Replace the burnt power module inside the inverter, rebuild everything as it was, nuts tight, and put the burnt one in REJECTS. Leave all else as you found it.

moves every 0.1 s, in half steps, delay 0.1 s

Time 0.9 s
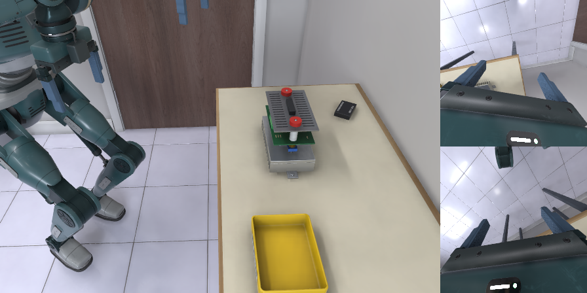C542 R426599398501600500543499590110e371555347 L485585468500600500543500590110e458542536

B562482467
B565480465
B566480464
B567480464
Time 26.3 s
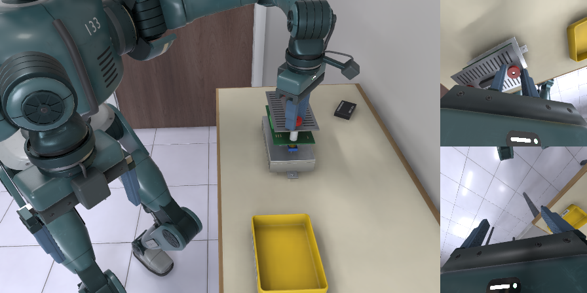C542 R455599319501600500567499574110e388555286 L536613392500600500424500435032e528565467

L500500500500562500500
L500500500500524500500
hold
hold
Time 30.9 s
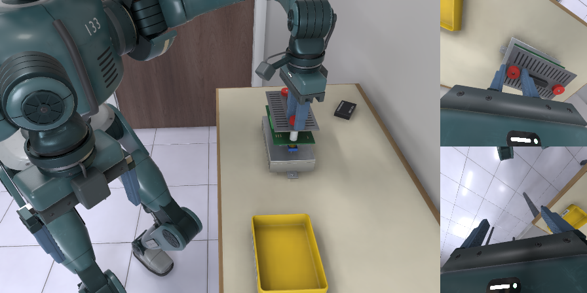C542 R455599319501600500567499574110e388555286 L536613392500600500497500600032e528562467

L500500500500608500500
L500500500500606500500
L500500500500608500500
L500500500500608500500
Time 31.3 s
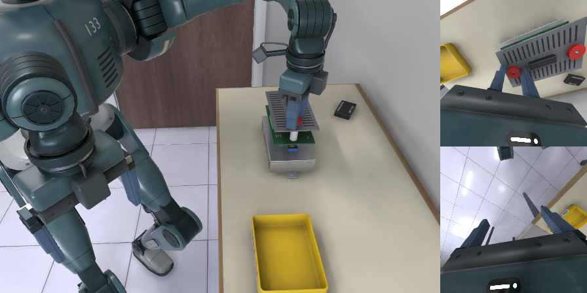C542 R455599319501600500567499574110e388555286 L536613393500600500569500572032e528562467

L500500500500606500500e500500500
L500500500501606498500
L500498500501606498500
L500502500500606500500
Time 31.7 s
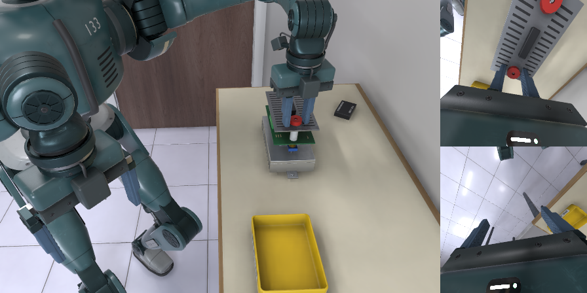C542 R455599319501600500567499574110e388555286 L536613392500600500600500503032e528563467

L500500500500608500500e500500500
L500500500500608500500
L498500499500606500500
L500502500500608500500e500502500
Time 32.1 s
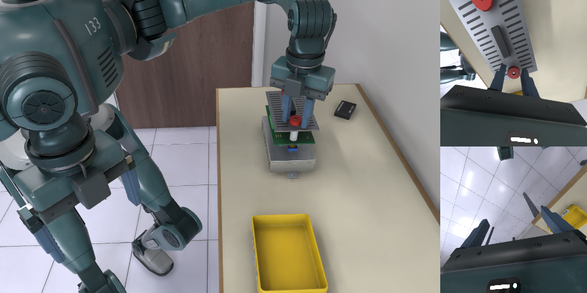C542 R455599319501600500567499574110e388555286 L536613392500600500572500431032e528564467

L500500500498608499500
L500498500498606499500
L500500500501606498500
L502500501501608498500e500498500
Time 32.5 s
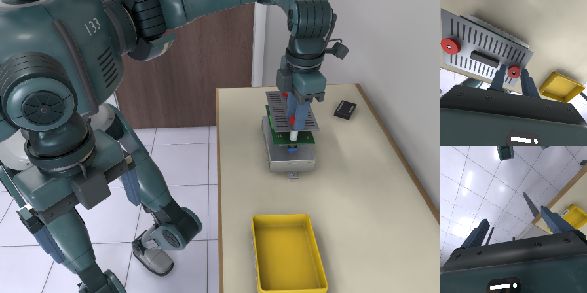C542 R455599319501600500567499574110e388555286 L536613392500600500502500400032e528565467

L500500500500606500500
L500500500500608500500
L500500500500606500500
L500500500500600500500e500500500
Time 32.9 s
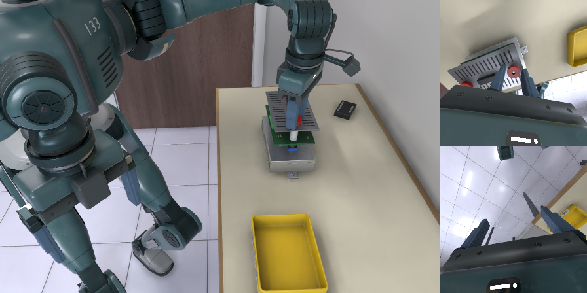C542 R455599319501600500567499574110e388555286 L536613392500600500431500428032e528565467

L500500500500564500500
L500500500500524500500
hold
hold
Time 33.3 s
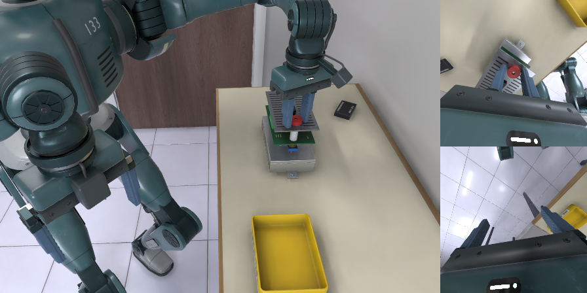C542 R455599319501600500567499574110e388555286 L536613392500600500409500459032e528565467

L500500500500490500486
L500500500500476500500
L500500500500442500500
L500500500500408500500
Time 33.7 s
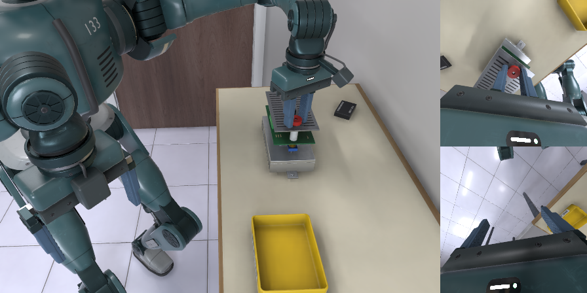C542 R455599319501600500567499574110e388555286 L536613392500600500415500448024e528565467

L500500500500390500500e499494502
L500500500500386500493
L500500500500386500504
L500500500500386500500e499492502
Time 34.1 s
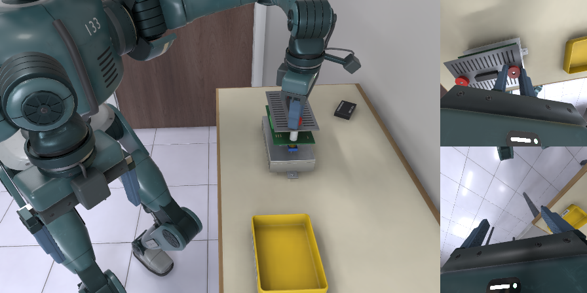C542 R455599319501600500567499574110e388555286 L536613392500600500478500403023e528564467

L500500500500386500500
L500500500500386500500
L500500500499386502500
L500500500499386502500
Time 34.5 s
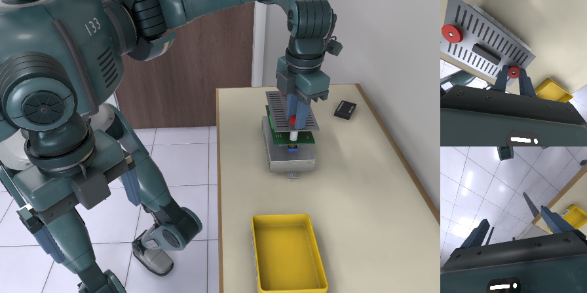C542 R455599319501600500567499574110e388555286 L536613392500600500548500413023e528563467

L500500500500386500500e499492502
L499500502500386500500
L499500502500386500500
L499500502500386500500
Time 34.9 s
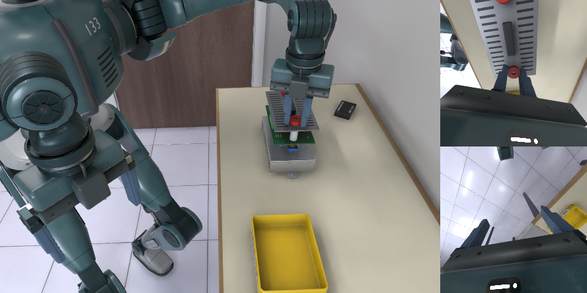C542 R455599319501600500567499574110e388555286 L536613392500600500599500488023e528563467

L499500502499386502500e499496502
L499500502499386502500
L499500502500388503500
L499500502500388503500e499494502
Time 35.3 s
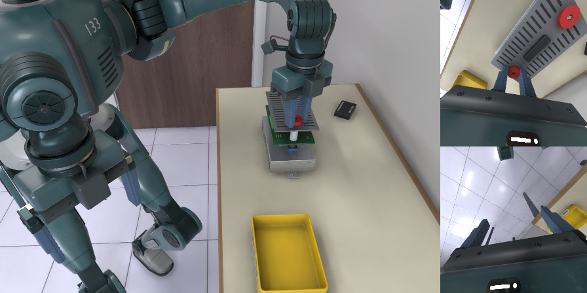C542 R455599319501600500567499574110e388555286 L536613392501600500576500565023e528562467

L499500502499386502500
L499500502499384502500
L499500502499386502500e499496502
L499500502499386502500
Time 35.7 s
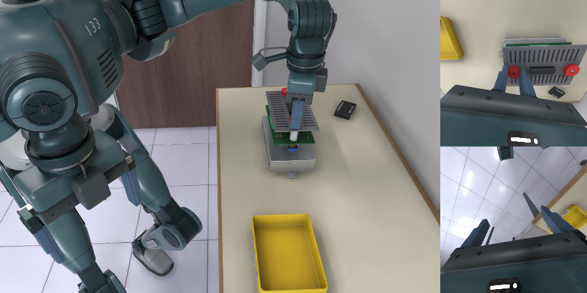C542 R455599319501600500567499574110e388555286 L536613392500600500502500600023e528561467

L499500502500386500500
L497500500500386500500e499494502
L498500499500388500500
L500498500499394502500
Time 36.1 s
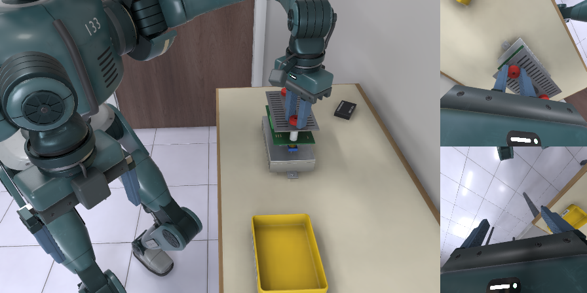C542 R455599319501600500567499574110e388555286 L536613392500600500427500569023e528560467

L500496500499432502500
L500494500500474500500
L500494500
hold
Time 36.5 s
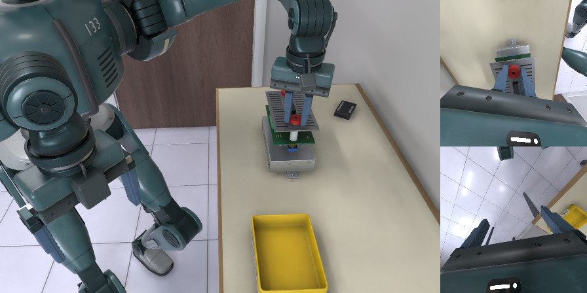C542 R455599319501600500567499574110e388555286 L536612392500600500406500535023e528560467

hold
hold
L500486500
L502470501500504500500
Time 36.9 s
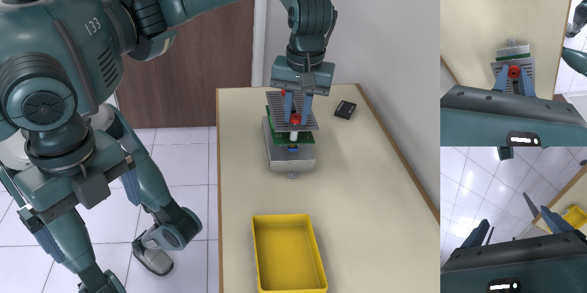C542 R455599319501600500567499574110e388555286 L536611392500600500406500535023e528560467

L509460508500522500500e496484502
L519460515500544500500e494486511
L531470525500570500500e495498516
L540482533500590500500e495506519
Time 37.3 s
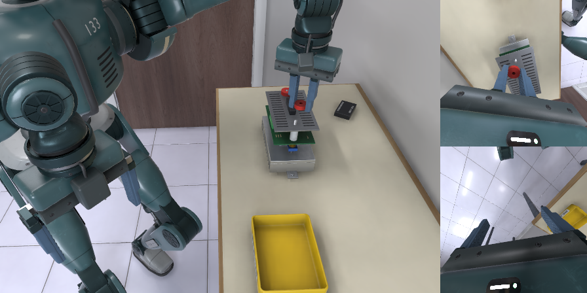C542 R455599319501600500567499574110e388555286 L540603395500600500421500562023e527558469

L546496535501598498500e494510523
L545504534501602498500
L543512535500602500500
L543516535500602500500
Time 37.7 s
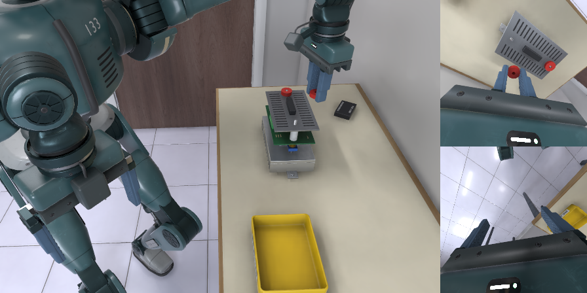C542 R455599319501600500567499574110e388555286 L549603403500600500483500599023e526560473

L545522534498600499500
L545528534500602497500e495510516
L545534534501602498500
L545540534501602498500
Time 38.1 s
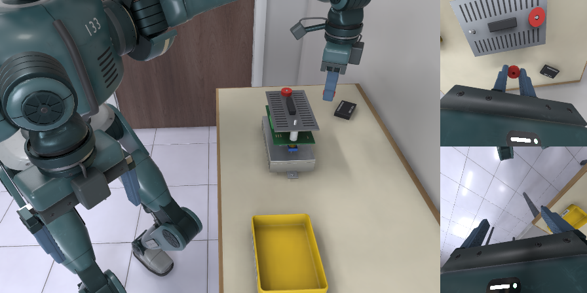C542 R455599319501600500567499574110e388555286 L559609410500600500554500584023e525563477

L545554534501602498500
L543568535500600500500
L542590531500594500500
L537606527500582497500e500522503
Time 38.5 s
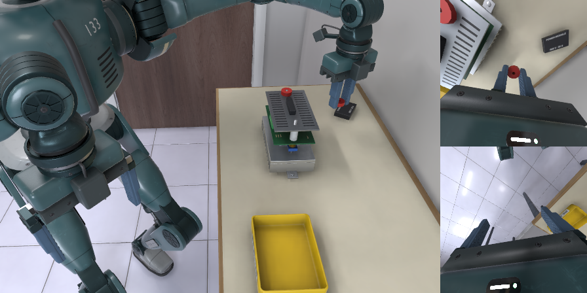C542 R455599319501600500567499574110e388555286 L568624418499600500596501528023e524569478

L523598519500554497500e503514497
L511574509498526499500
L502552501
L500534500
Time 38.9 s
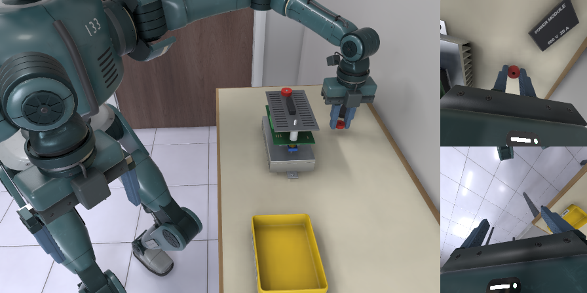C542 R455599319501600500567499574110e388555286 L571641420500600500600500502023e525572478

L498516499
hold
hold
L500502500500500500512
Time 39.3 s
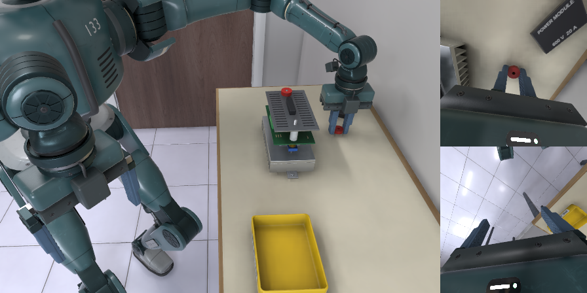C542 R455599319501600500567499574110e388555286 L571643420500600500600500502023e525572478

hold
hold
hold
L501488498
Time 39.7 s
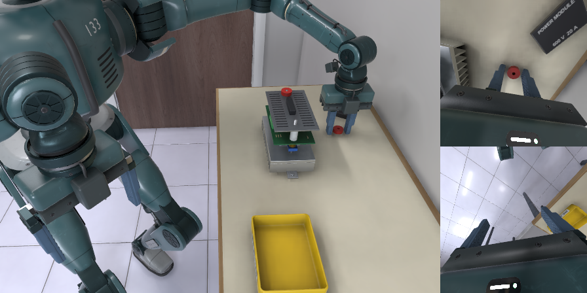C542 R455599319501600500567499574110e388555286 L571643420500600500600500502035e525572478

L500468500
L497440500500504500500
L494416501500510500500
L482400500500526500500
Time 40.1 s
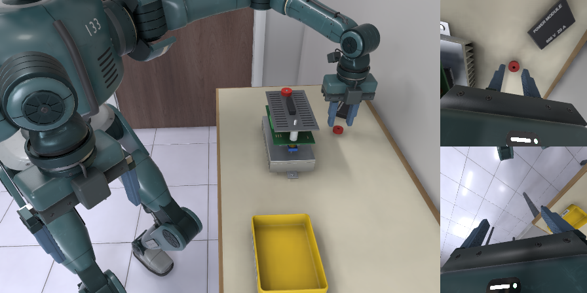C542 R455599319501600500567499574110e388555286 L570632420500600500600500499035e524570479

L467392502500546500500
L453400503500566500500
L446418503503578500500
L442436502503586500500e489486517
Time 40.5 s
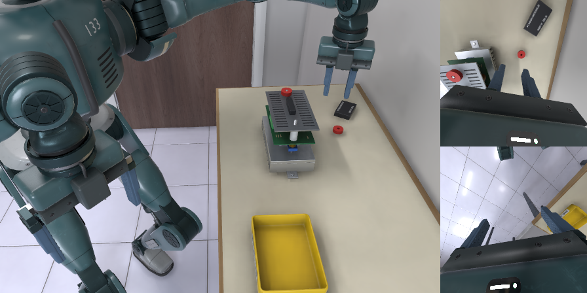C542 R455599319501600500567499574110e388555286 L562611421501600500590499456035e522567483

L439454502500588500500e488488518
L438468504500588500500
L439478502502588501500
L442488502502588501500
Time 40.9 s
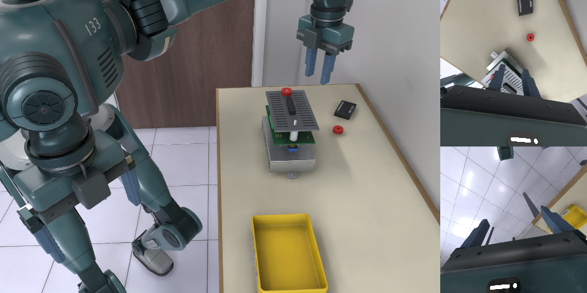C542 R455599319501600500567499574110e388555286 L549603421501600500544500410035e519566488

L441500503500588500500
L445518501500580500500
L453538501500568500500
L469546500502546501500
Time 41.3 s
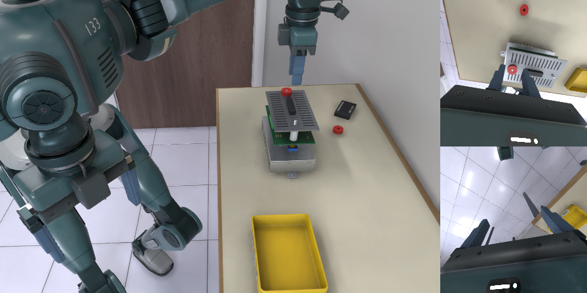C542 R455599319501600500567499574110e388555286 L537606421501600500487500401035e516568491

L486544501500520503500
L497534500
L503522500500500500500
L501512498
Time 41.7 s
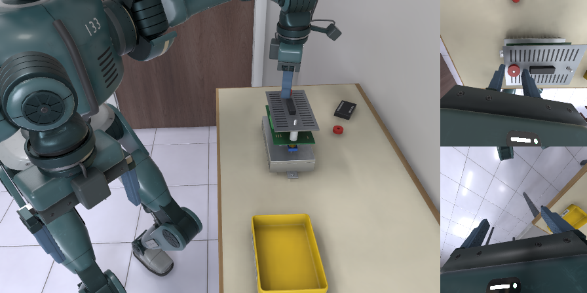C542 R455599319501600500567499574110e388555286 L535613421500600500478500402035e515570493

hold
hold
hold
L500500500500500500465
hold
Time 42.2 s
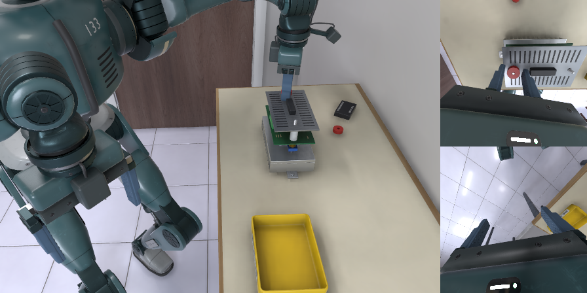C542 R455599319501600500567499574110e388555286 L535614421500600500478500402032e516570493

hold
L500500500
hold
hold
L500500500500476500500
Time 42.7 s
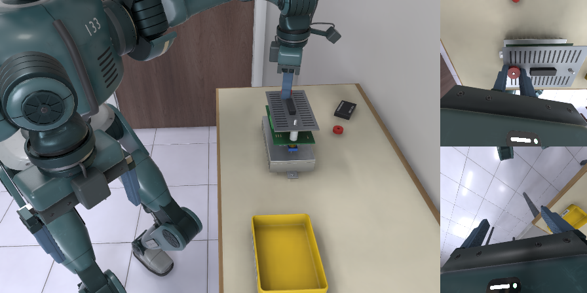C542 R455599319501600500567499574110e388555286 L535614421500600500478500402024e516570493

L500500500500434500500
L500500500498402499500
L499500502500392500500
L499500502499390502500
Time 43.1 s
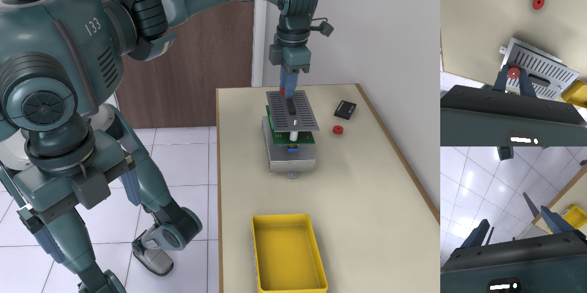C542 R455599319501600500567499574110e388555286 L535614421500600500537500407024e516570493

L499500502499392502500
L499500502500392500500e497496500
L499500502500392500500
L499500502500392500500
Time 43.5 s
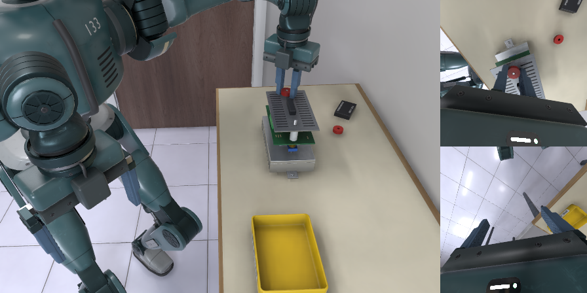C542 R455599319501600500567499574110e388554286 L535614421500600500592500461024e515570493

L499500502500392500500
L499500502500394500500
L499500502500392500500
L499500502499390502500
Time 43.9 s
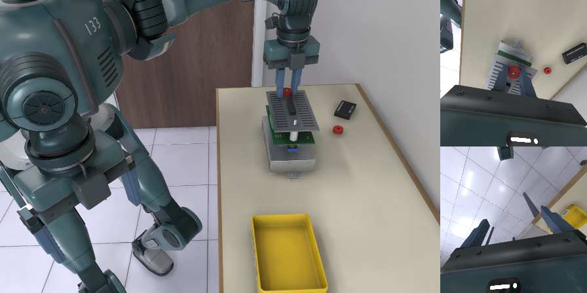C542 R455599319501600500567499574110e388555286 L535614421501600500592499538024e515570493

L497500500499392502500
Re502500501 L497500500499392502500e499494502
L497500500499392502500
L497500500499392502500
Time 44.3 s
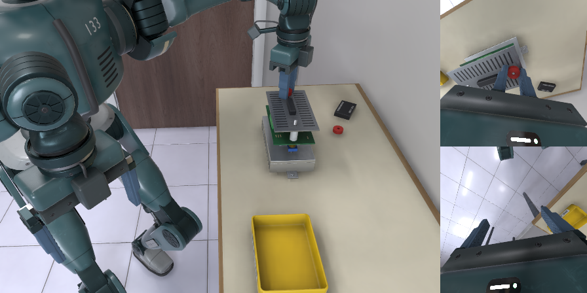C542 R455599319501600500567499574110e388555286 L535614421501600500537500593024e515570493

L497500500499394502500
L497500500499392502500
L497500500499392502500
L497500500499392502500
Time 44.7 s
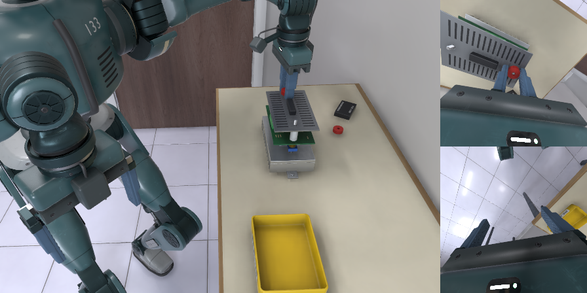C542 R455599319501600500567499574110e388555286 L535614421501600501460500592024e516570493

L497500500499394502500
L497500500499392502500
L497500500499392502500
L497500500500416500500
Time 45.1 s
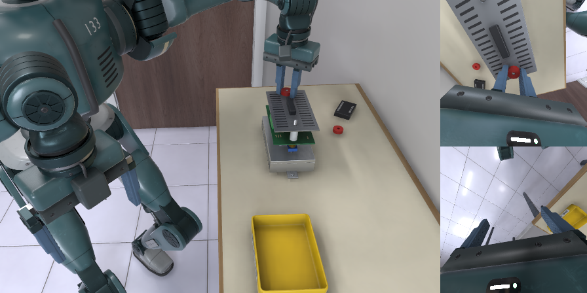C542 R455599319501600500567499574110e388555286 L535614421500600500407500536024e515570493

L497500500500458500500
hold
hold
L500500500500500500500
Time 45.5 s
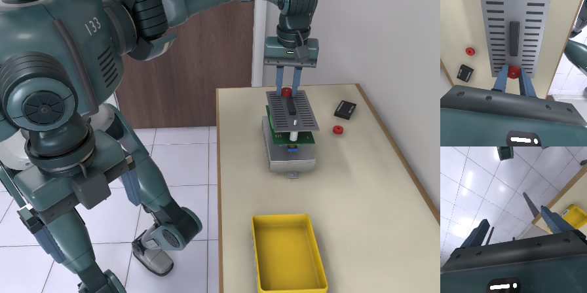C542 R455599319501600500567499574110e388555286 L535614421500600500402500518024e515570493

hold
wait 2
L499500502500546500510
L497500500500588500508
L497500500500606500500
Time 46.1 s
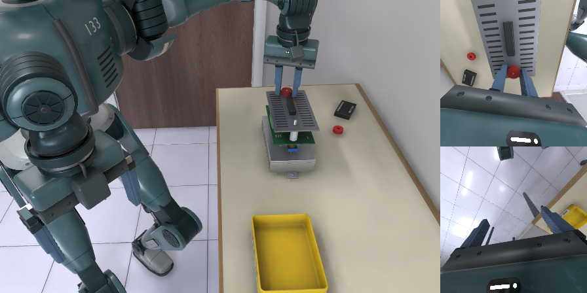C542 R455599319501600500567499574110e388555286 L535614421500600500412500547034e515571493

L500500500500606500500
L500500500500608500500
L500500500500608500500
L500500500500606500500
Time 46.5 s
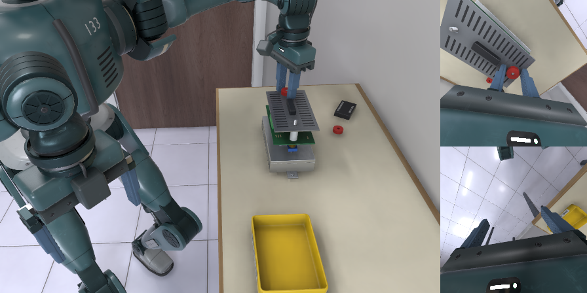C542 R455599319501600500567499574110e388555286 L535614421500600500472500596032e515571493

L500500500500606500500
L500500500501608498500
L500500500500606497500
L500500500500606500500
